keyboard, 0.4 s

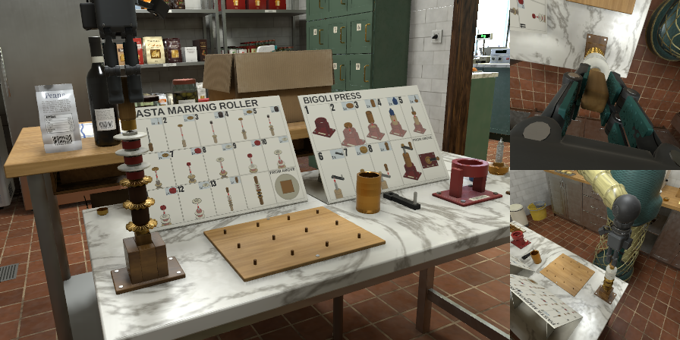R -210 50 684, 0 100 0, 30 0 -95, 25. Camera 373, -1 27 96, 100 4 0

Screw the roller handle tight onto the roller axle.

> z19
